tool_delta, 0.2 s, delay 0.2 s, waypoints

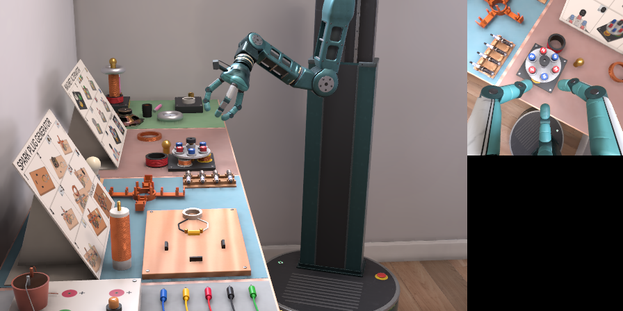R -45 518 1979, -48 85 -22, -12 18 98, 49, tips 0 -33 152, 29 17 152, -28 16 152. Base. Camera 1470, 0 31 95, 100 -1 0

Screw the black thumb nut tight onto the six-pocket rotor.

done
